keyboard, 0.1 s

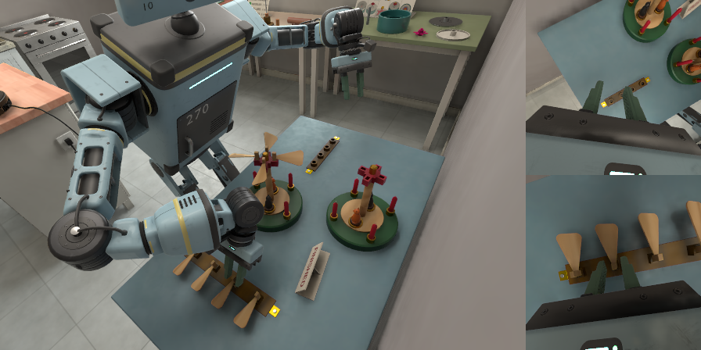R -141 655 308, -25 90 -34, -81 0 59, 27. L 249 458 811, 9 91 -41, -97 0 -22, 36. Base. Camera 700, -7 70 71, 99 10 0

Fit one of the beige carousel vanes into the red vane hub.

R> x27
